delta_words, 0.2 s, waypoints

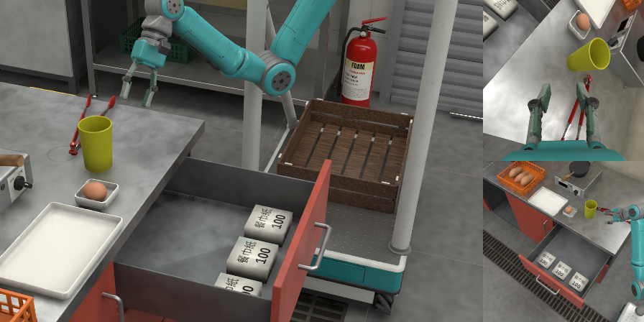R -227 822 1520, -26 78 -57, -84 -48 -27, 46. Camera 1762, 2 55 84, 100 -3 0

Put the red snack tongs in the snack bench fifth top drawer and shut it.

R left 51 down 2 away 27 tipnear 5 cw 8 tipright 11
